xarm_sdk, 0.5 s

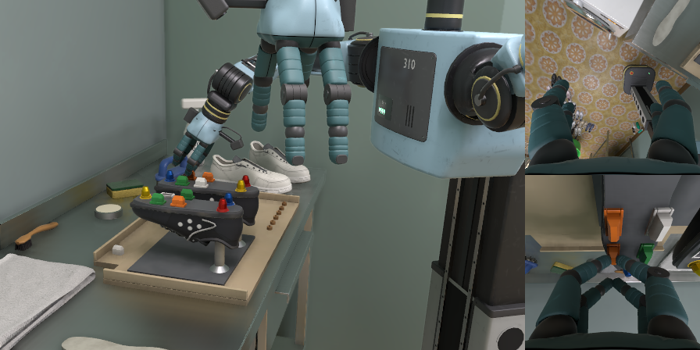R 467 -323 1086, 45 -22 -87, 45 89 0, 5, tips 19 -9 131, 19 12 131, -19 7 129, -19 -6 130. L 430 388 1312, 0 0 -100, 0 -100 0, 112, tips 19 66 131, 19 -66 131, -19 -66 131, -19 66 131. Base. Camera 574 853 1413, -23 -93 -28, -97 23 3
right.set_servo_cartesian([467.0, -323.2, 1085.5, 179.9, 30.0, 153.2])
right.set_gripper_position(34)
right.move_thumb(18.5, -8.8, 130.9)
right.move_index(18.6, 11.9, 130.9)
right.move_middle(-18.6, 7.0, 129.5)
right.move_ring(-18.6, -5.9, 129.6)
left.set_servo_cartesian([430.1, 387.8, 1312.1, 180.0, 0.1, 0.1])
left.set_gripper_position(850)
left.move_thumb(18.6, 66.1, 131.0)
left.move_index(18.6, -66.1, 131.0)
left.move_middle(-18.6, -66.1, 131.0)
left.move_ring(-18.6, 66.1, 131.0)
base.move(0.0, 0.0, 0.0)

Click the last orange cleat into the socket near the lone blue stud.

right.set_servo_cartesian([468.0, -323.1, 1089.4, 179.9, 29.9, 152.2])
right.set_gripper_position(131)
right.move_thumb(18.6, -16.5, 131.1)
right.move_index(18.6, 18.8, 130.9)
right.move_middle(-18.6, 14.1, 129.9)
right.move_ring(-18.6, -14.1, 130.0)
left.set_servo_cartesian([430.1, 387.8, 1311.7, 180.0, 0.1, 0.1])
base.move(0.0, -0.1, 0.0)
